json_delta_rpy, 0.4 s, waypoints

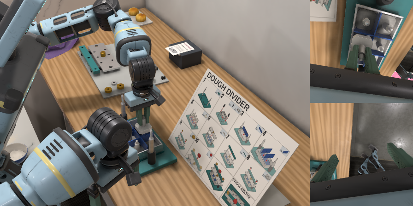R 468 -363 1058, 0 0 -100, -64 -77 0, 110. L 510 60 932, -1 0 -100, -87 -50 1, 15. Base. Camera 577 -953 1789, -2 79 -61, 100 2 -1

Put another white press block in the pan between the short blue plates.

{"right": {"position": {"x": -0.1, "y": 0.0, "z": 0.3}}, "left": {"position": {"x": 0.1, "y": 0.6, "z": -8.2}, "grip": 0.00}}
